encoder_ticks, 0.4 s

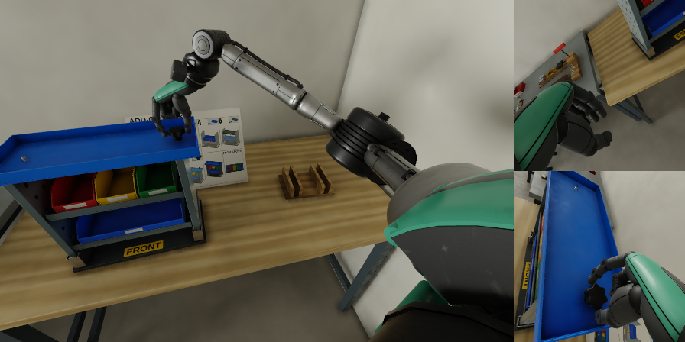R joints 73 38 -51 79 77 -74 -10, 603 -160 359, 2 4 -100, 75 66 4, 18, tips -2 24 124, 31 68 126, 6 45 67, -10 42 60, -21 41 54. L joints -6 57 31 115 69 -86 -5, 404 435 301, -3 1 -100, -98 22 4, 22, tips 15 -28 125, 22 -65 125, 4 -65 125, -13 -65 121, -28 -67 109. Torso joints 365. Base. Head -34 38. Camera 83 -48 634, 64 -44 -63, -56 -83 1
2884,2483,1465,2942,2924,1203,1940,18,-2,24,124,31,68,126,6,45,67,-10,42,60,-21,41,54,1977,2701,2404,3354,2832,1069,1987,22,15,-28,125,22,-65,125,4,-65,125,-13,-65,121,-28,-67,109,365,0,0,2048,1664,2480

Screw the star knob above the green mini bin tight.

2884,2483,1465,2942,2924,1203,1940,0,7,43,123,25,49,121,6,45,67,-10,42,60,-21,41,55,1977,2701,2404,3353,2832,1069,1987,21,15,-28,125,22,-65,125,4,-65,125,-13,-65,121,-28,-67,109,365,0,0,2048,1664,2480
